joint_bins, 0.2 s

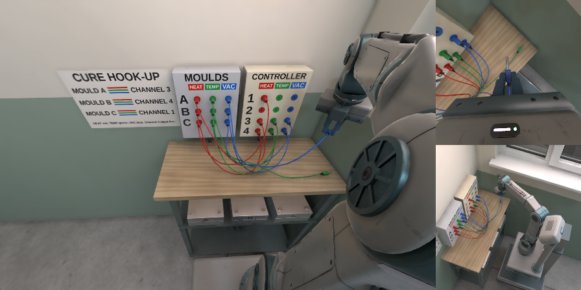R joints 18 -7 -12 101 -6 71 15, 395 -221 249, 19 -19 -96, -69 -72 0, 13. Torso joints 318. Base. Camera 8 145 538, 76 -4 -65, -6 -100 0

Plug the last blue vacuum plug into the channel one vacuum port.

122 130 127 117 139 123 89 0 128 128 128 128
